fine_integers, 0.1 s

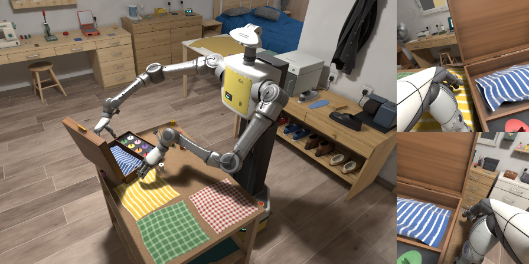R 787 -374 51, -7 37 -93, 98 20 0, 104, tips 9 -10 133, 25 112 135, 7 113 135, -12 113 132. L 677 -43 50, 15 -34 -93, -90 -43 1, 104, tips 9 11 133, 25 -111 135, 7 -112 135, -11 -113 131. Base. Camera 1033 958 1054, -46 -66 -59, -83 55 2
78682,-37359,5096,-17832,-21891,-3492,10370,873,-1024,13289,2529,11236,13489,665,11271,13507,-1157,11312,13153,67660,-4288,5045,24479,-15430,4682,10370,871,1052,13266,2469,-11147,13517,652,-11244,13518,-1107,-11310,13096,0,0,0

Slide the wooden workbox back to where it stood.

78679,-37365,4620,-17858,-21902,-3490,10370,825,-1046,13297,2525,11234,13494,667,11286,13505,-1154,11297,13156,67680,-4334,4718,24469,-15437,4684,10370,909,1059,13268,2473,-11283,13469,647,-11262,13516,-1104,-11328,13092,4,-6,-2
